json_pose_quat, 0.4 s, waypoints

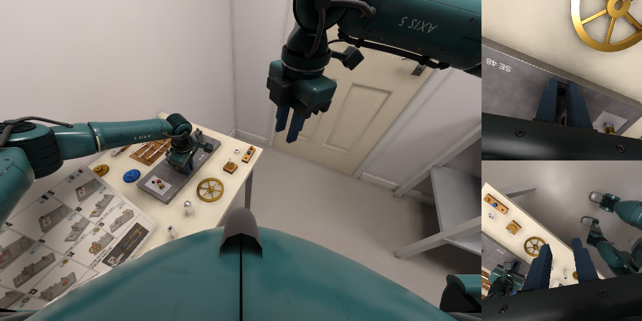R 395 -93 343, -1 1 -100, -88 -47 1, 28. L 526 196 41, 2 7 -100, -95 32 0, 14. Base. Head 0 50. Camera 106 0 593, 64 0 -77, 0 -100 0
{"right": {"position": [0.395, -0.093, 0.343], "rotation": [0.000, 0.857, -0.515, -0.005], "gripper": 0.028}, "left": {"position": [0.526, 0.196, 0.041], "rotation": [0.030, -0.585, 0.810, 0.024], "gripper": 0.014}, "base": [0.000, 0.000, 0.000], "head": [0.001, 0.874]}

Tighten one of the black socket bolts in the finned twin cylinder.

{"right": {"rotation": [0.001, 0.857, -0.515, -0.006]}, "left": {"position": [0.531, 0.197, 0.040], "rotation": [0.019, -0.875, 0.482, 0.034], "gripper": 0.000}, "head": [0.002, 0.874]}
